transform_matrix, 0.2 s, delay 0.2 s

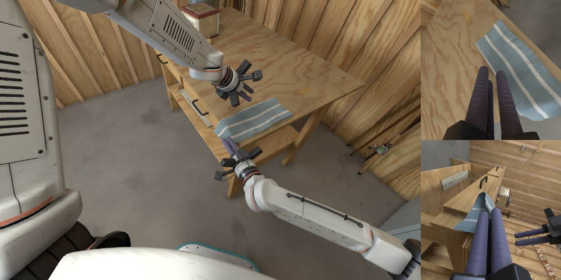R 532 65 812, 79 59 -18, -45 74 49, 8. L 676 24 926, 50 -50 -71, -86 -36 -35, 17. Camera 126 19 1368, 57 15 -80, 26 -97 0
right matrix: -0.422 -0.451 0.786 0.532 0.307 0.745 0.592 0.065 -0.853 0.491 -0.176 0.812; gripper: 0.008
left matrix: 0.082 -0.864 0.497 0.676 -0.787 -0.362 -0.500 0.024 0.612 -0.350 -0.709 0.926; gripper: 0.017

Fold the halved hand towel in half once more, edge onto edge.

right matrix: -0.421 -0.452 0.786 0.531 0.307 0.745 0.593 0.063 -0.853 0.491 -0.175 0.810; gripper: 0.026
left matrix: 0.077 -0.862 0.501 0.721 -0.785 -0.362 -0.503 -0.039 0.615 -0.354 -0.705 0.901; gripper: 0.042
